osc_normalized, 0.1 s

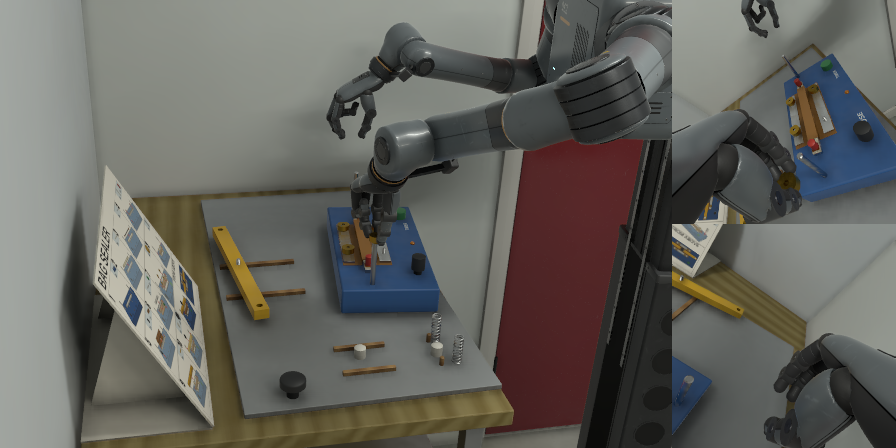R 479 -330 209, 0 -1 -100, 100 0 0, 27, tips 17 25 123, 25 68 124, 6 69 124, -13 40 66. L 456 126 191, 0 2 -100, -33 95 1, 16, tips 16 -30 124, 25 -62 125, 6 -62 124, -14 -43 56. Base. Camera 591 1430 840, -4 -90 -44, -100 3 3

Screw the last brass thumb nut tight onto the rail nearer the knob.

[0.000, 0.000, 0.000, 0.000, 0.000, 0.000, 0.44, 0.000, 0.000, 0.000, 0.000, 0.000, 0.000, 0.000, 0.000, 0.000, 0.000, 0.000, 0.000, -0.029, -0.139, 0.023, 0.000, 0.000, 0.000, 0.98, 0.000, 0.000, 0.000, 0.000, 0.000, 0.000, 0.000, 0.000, 0.000, 0.000, 0.000, 0.000, 0.000, 0.000, 0.000]
